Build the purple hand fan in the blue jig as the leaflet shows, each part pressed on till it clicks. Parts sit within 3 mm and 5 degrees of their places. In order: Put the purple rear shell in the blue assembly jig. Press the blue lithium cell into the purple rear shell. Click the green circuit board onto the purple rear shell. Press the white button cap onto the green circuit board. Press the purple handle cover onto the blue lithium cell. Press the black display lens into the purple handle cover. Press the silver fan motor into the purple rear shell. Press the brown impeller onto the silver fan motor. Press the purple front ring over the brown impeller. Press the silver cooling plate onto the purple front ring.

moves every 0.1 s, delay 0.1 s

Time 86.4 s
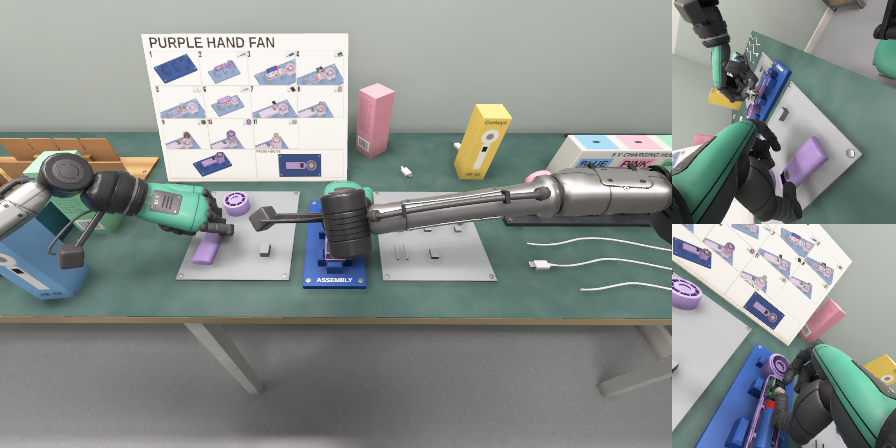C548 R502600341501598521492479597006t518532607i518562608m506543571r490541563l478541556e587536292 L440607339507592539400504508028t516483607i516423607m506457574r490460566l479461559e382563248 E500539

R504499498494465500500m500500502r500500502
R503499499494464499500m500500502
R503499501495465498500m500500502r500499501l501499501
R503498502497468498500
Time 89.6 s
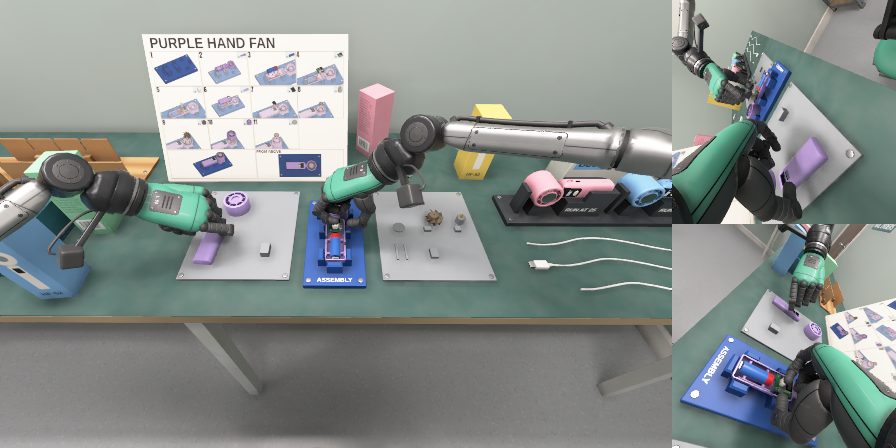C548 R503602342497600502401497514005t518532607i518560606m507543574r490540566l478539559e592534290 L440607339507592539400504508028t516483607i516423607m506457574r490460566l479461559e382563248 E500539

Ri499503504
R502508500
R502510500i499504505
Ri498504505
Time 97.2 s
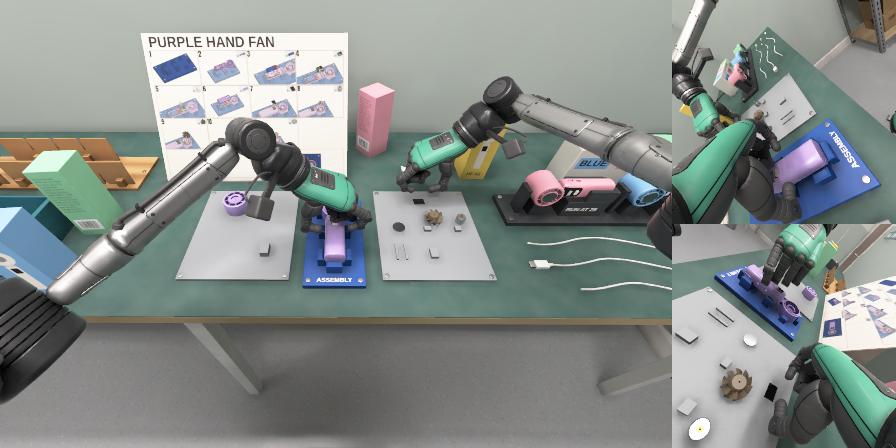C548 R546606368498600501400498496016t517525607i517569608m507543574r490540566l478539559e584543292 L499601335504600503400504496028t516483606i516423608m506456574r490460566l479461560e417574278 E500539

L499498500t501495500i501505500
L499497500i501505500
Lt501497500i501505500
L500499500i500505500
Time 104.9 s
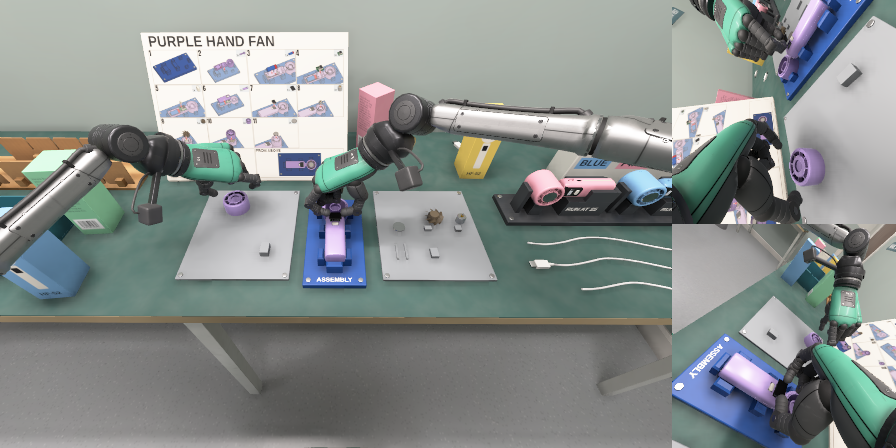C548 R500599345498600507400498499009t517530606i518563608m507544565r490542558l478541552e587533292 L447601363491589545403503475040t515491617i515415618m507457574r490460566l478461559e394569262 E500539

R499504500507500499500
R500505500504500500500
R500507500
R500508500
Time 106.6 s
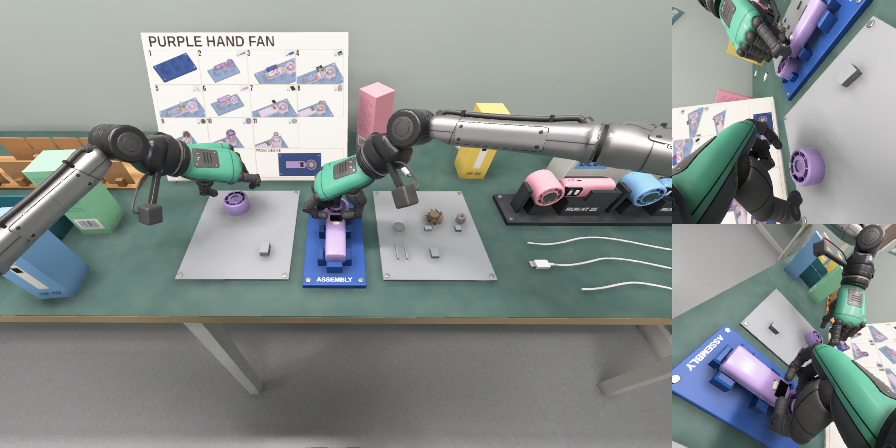C548 R500601345499599513400499499013t517527605i517567608m507544565r490542558l478541552e588534291 L447601363491589545403503475040t515491617i515415618m507457574r490460566l478461559e394569262 E500539

R503489500e502491499
R516488502501500500500
R531490504502500500500
R543495506504500500500t499500500m500500501r500500501l500500501
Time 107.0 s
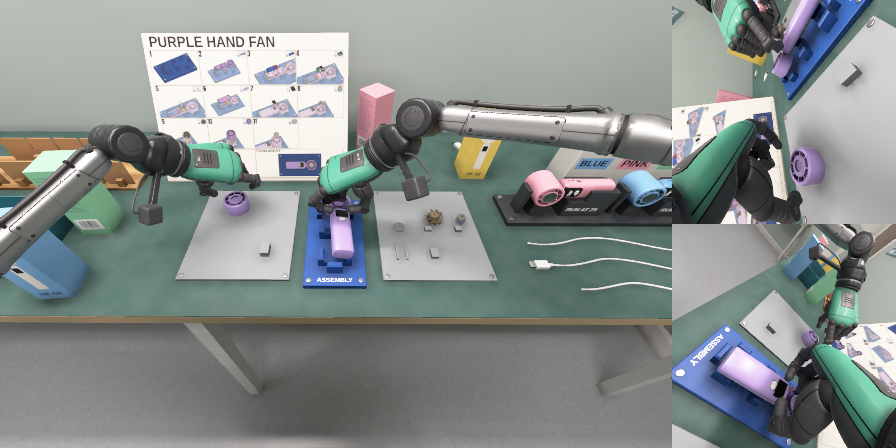C548 R507597347499599515400499499015t517526605i517567608m507544565r490542558l478541552e593532289 L447601363492589545403503475040t515491617i515415618m507457574r490460566l478461559e394570262 E500539

R549499506506500500500t500501501m500499505r500500502l501498503
R551500507508500501500m500499507e532501475
R551500506510501501500m500500506r500497504l501498503
R551500506511501500500m500500504l500500502
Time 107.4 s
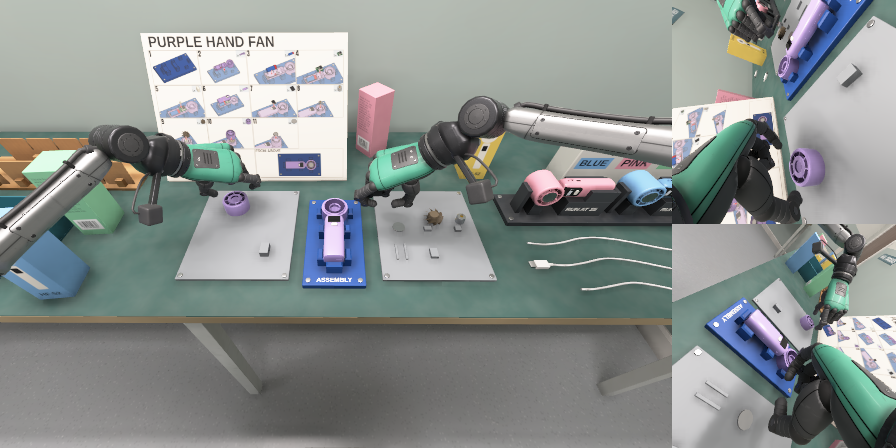C548 R528596350498596527400498500013t517527606i517567608m507543571r490541561l479539555e606533278 L447601363492589545403503475040t515491617i515415618m507457574r490460566l478461559e394570262 E500539

R551501506511500500500m500500503r500498503l500500502
R551501507510500501500r500500502
R551502507509500501500l501500502e518504474 L500500500
R548506507506501500500r500501501e513502480
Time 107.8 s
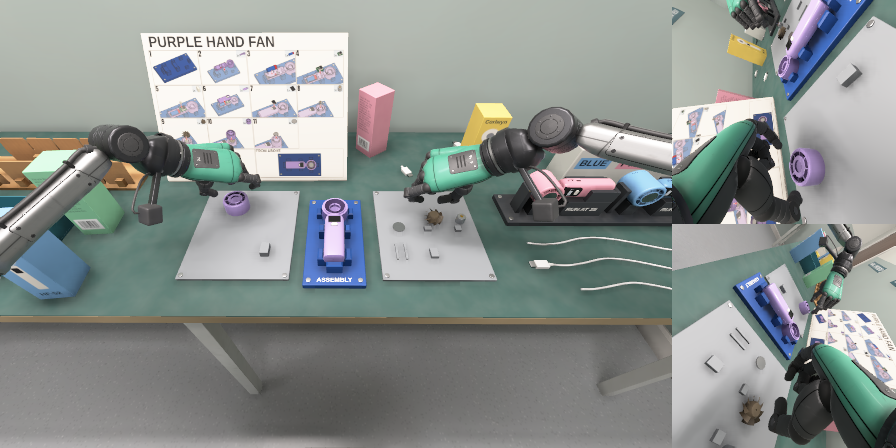C548 R550597353497591541400497499013t517527606i517567608m507543574r490539564l479539558e616536266 L447601363491589545403503475040t515491617i515415618m507457574r490460566l478461559e394570262 E500539

R542511506504501500500r500501501e508504487
R528516504r500501501l500500501
R515514503r500501501
R505510501
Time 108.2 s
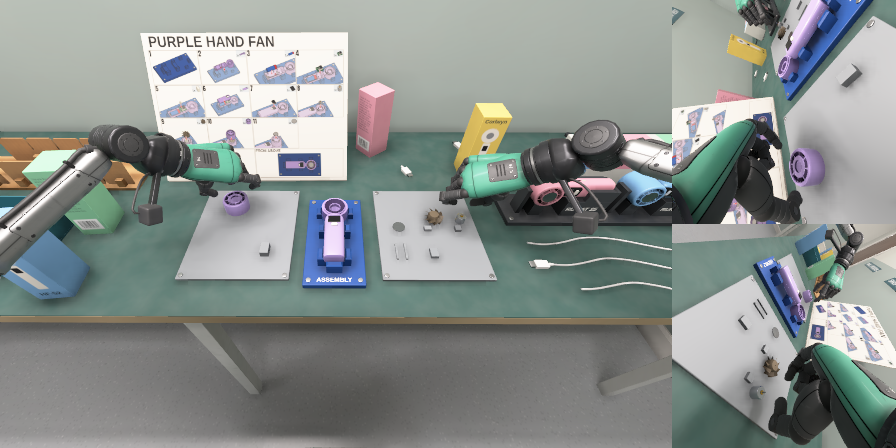C548 R563602355497590544400496500013t517527606i517567608m507543574r490540565l479539559e618538262 L447601363491589545403503475040t515491617i515415618m507457574r490460566l478461559e393570262 E500539

hold
hold
hold
R500504498501500499500
R501508496
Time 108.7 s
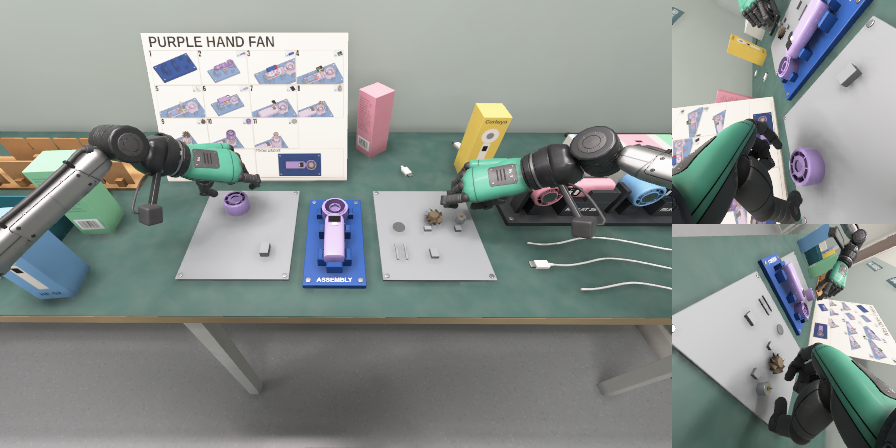C548 R563603355497590544400497500013t517527606i517567608m507543574r490540566l479539559e618538262 L447601363491589545403503475040t515491617i515415618m507457574r490460566l478461559e394570262 E500539

R501511497
R500510499t500503500i500497500
R499508500t500505500i500495500
R500504500i501495500
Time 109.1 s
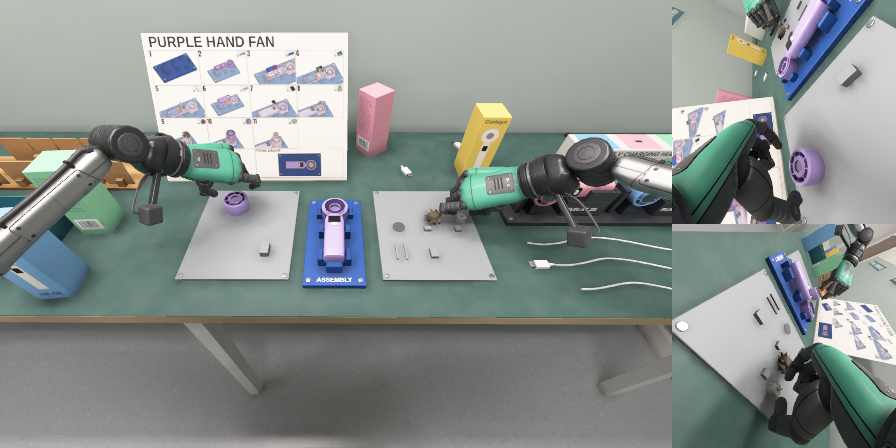C548 R564608354498589545400498500011t517529607i517565608m507543574r490540566l479539559e618539262 L447601363491589545403503475040t515491617i515415618m507457574r490460566l478461559e394570262 E500539

Ri501495500
Ri501495500
Rt500502500i500495500
Rt500501500i500499500
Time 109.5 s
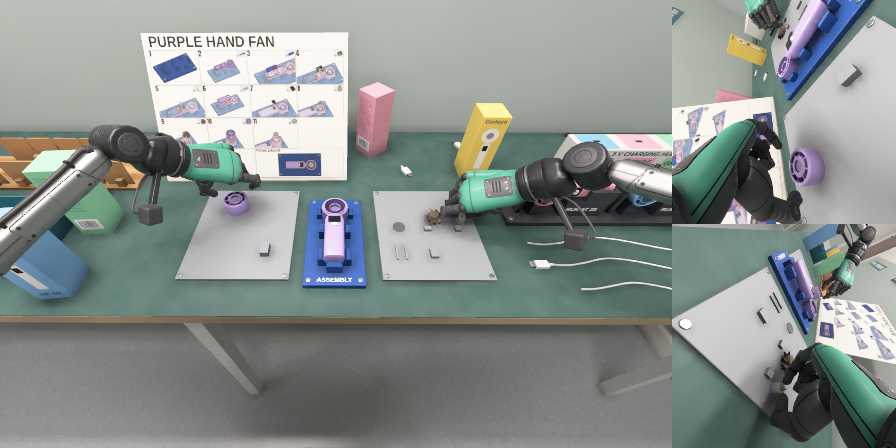C548 R564609354498589545400498500005t517532607i518559608m507543574r490540566l479539559e618540262 L447601363491589545403503475040t515491617i515415618m507457574r490460566l478461559e394570262 E500539

Rt501503498i501497498m500500499r500500499
Rt501507496i501493496m500500497r500500497l500500498
Rt501510495i502490494l501500497
Rm500500497r500500497
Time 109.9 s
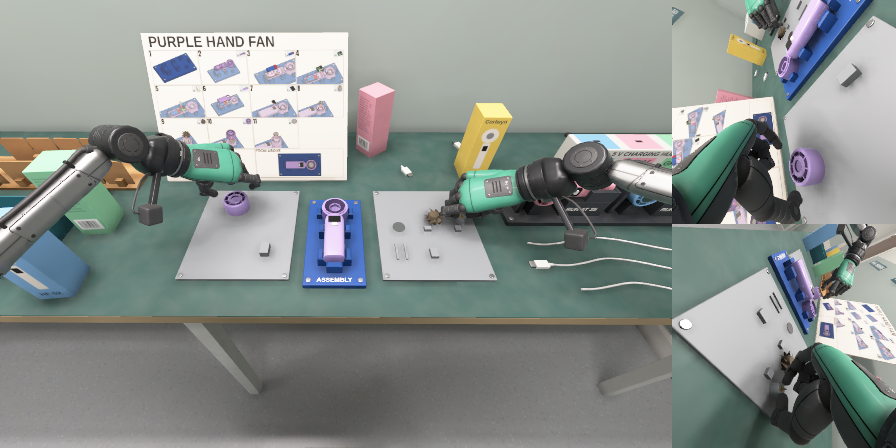C548 R564609354498589545400498500004t517532607i518559608m507544572r490540564l479539558e618540262 L447601363491589545403503475040t515491617i515415618m507457574r490460566l478461559e394570262 E500539

Rt501511495i502488494m500500497r500500497l501501497
R500495500m500500497r500500497
R500489500m500500497r500500497l500500498
R499477500t502512493m500500497r500500497l500500498
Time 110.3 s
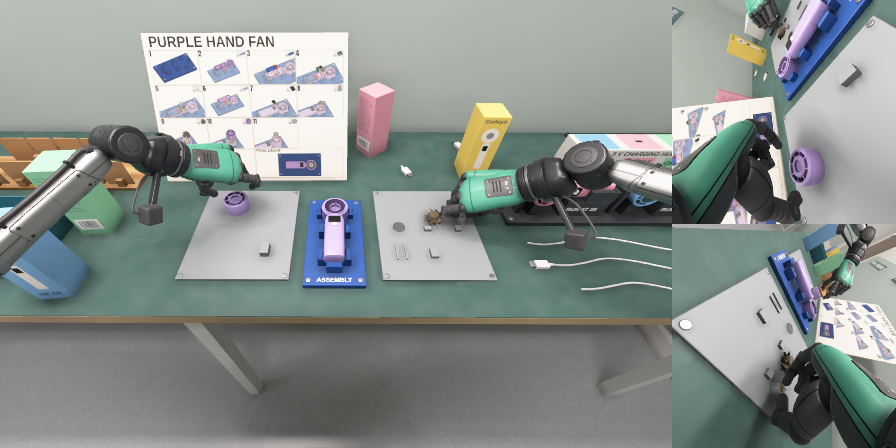C548 R564607354498589545400498500004t517532607i518559608m507544568r490540560l479540555e618539262 L447601363491589545403503475040t515491617i515415618m507457574r490460566l478461559e394570262 E500539

R495469500
R478471500m500500497r499501498l500501498
R459479501e492490515
R447490502e486491523
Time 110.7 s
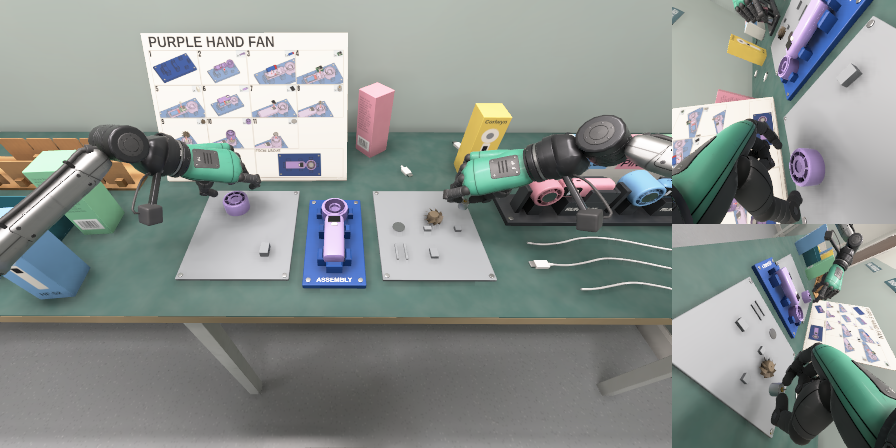C548 R557596354498589545400497500004t517532607i518559609m507544565r490541557l479540552e617535264 L447601363491589545403503475040t515491617i515415618m507457574r490460566l478461559e393570263 E500539

R444496502t501511494m500501498r500501499l500501499e482494527
R443500501e480495527
R444500501500500500500
R444499501i503488493r500502499
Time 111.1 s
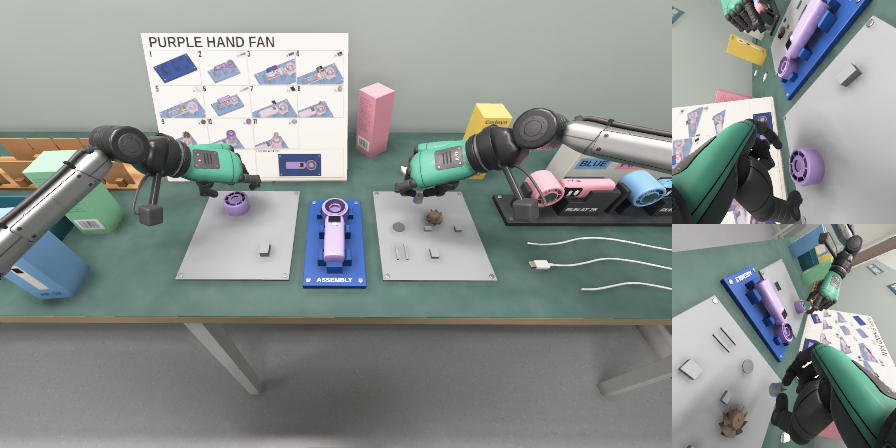C548 R533595355498589545400498500004t517532607i518559609m507545563r490541556l478541551e609533275 L447602363491589545403503475040t515491617i515415618m507457574r490460566l478461559e394570262 E500539

R444499501
R446500501e468492527
R450500501e469491523
R461499500e474494517
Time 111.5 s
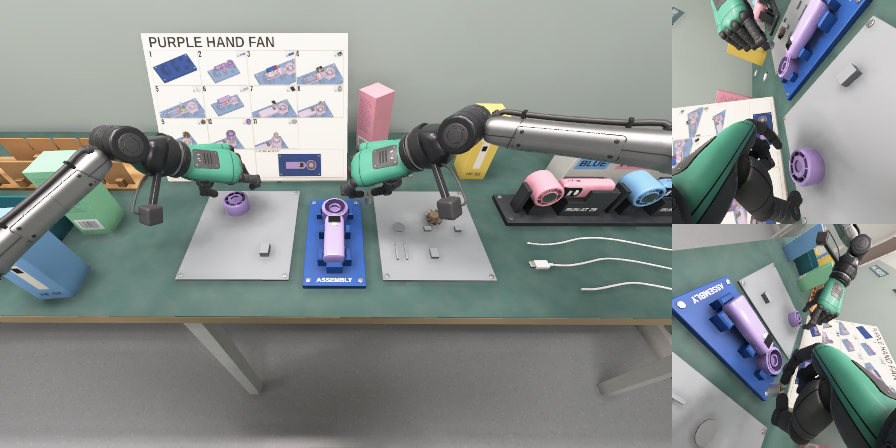C548 R510595356499590545400498500004t517532607i521559609m507545563r490543556l478541551e595530287 L447601363491589545403503475040t515491617i515415618m507457574r490460566l478461559e394570262 E500539

R473499500
R487499500
hold
hold
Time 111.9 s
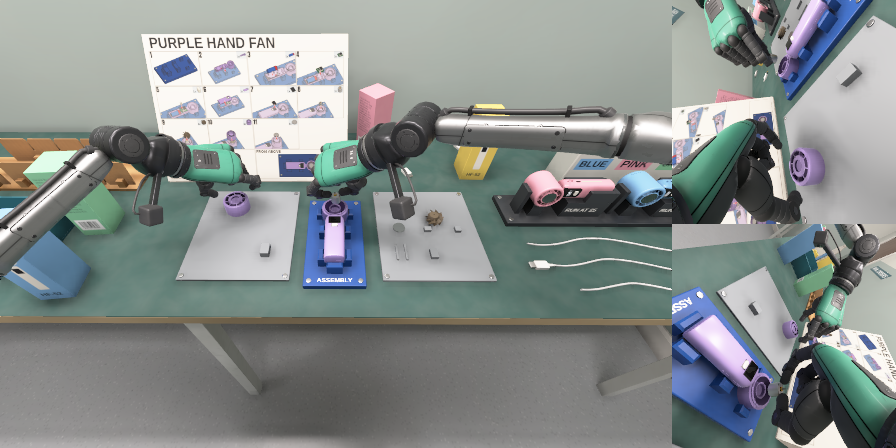C548 R500595357499589545400498500004t517532607i522559609m507545563r490543556l478541551e590530290 L447602363491589545403503475040t515491617i515415618m507457574r490460566l478461559e394570262 E500539

R500501501501500502500t503511494i499487492l500501500
R500503502502500505500
R501505502502500507500
R502507501502500507500
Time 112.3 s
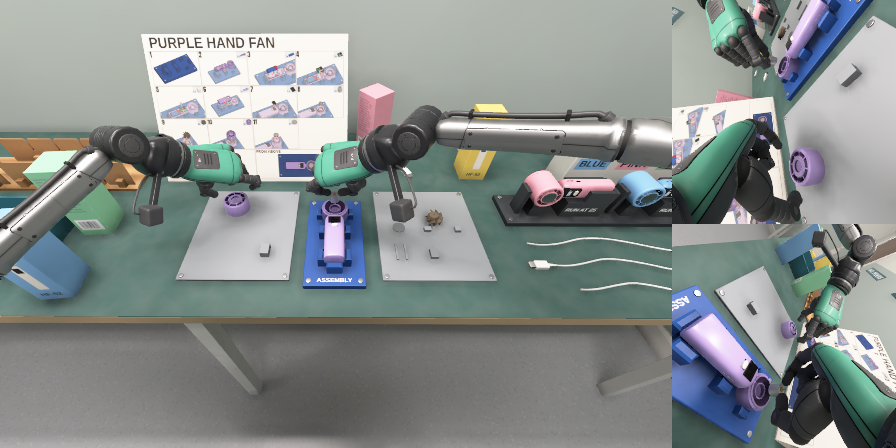C548 R500596357494588546400494500004t518532607i518559609m507545563r490543556l478542551e592532289 L447602363491589545403503475040t515491617i515415618m507457574r490460566l478461559e394570262 E500539

R501510501502500505500
R500513500
R500511500
R500508500
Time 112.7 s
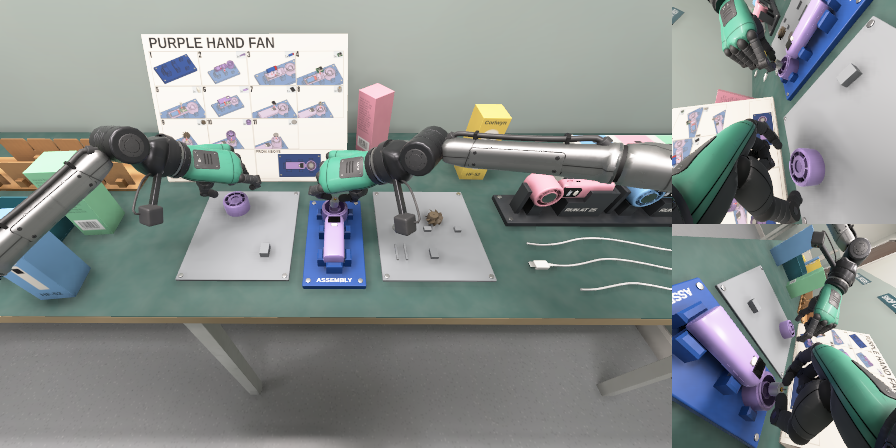C548 R500601358489587548401488500004t518532607i518559609m507545563r490543556l478542551e592536288 L447602363491589545403503475040t515491617i515415618m507457574r490460566l478461559e394570262 E500539

hold
hold
R500503500
hold
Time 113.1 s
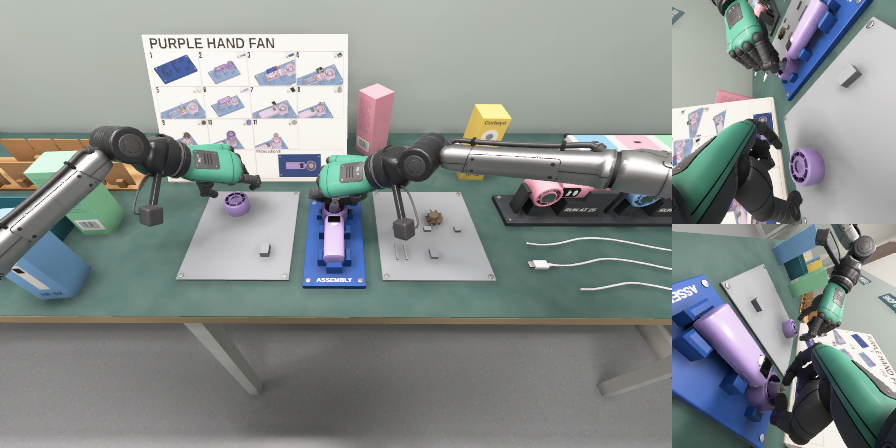C548 R500601358489587548401488500005t518532607i518559608m507545563r490543556l478542551e592537289 L447602363491589545403503475040t515491617i515415618m507457574r490460566l478461559e394570263 E500539

Rt501509495i502491495
R500498500t500503499i500497499
R500496500t500499500i500501500
Rt500498500
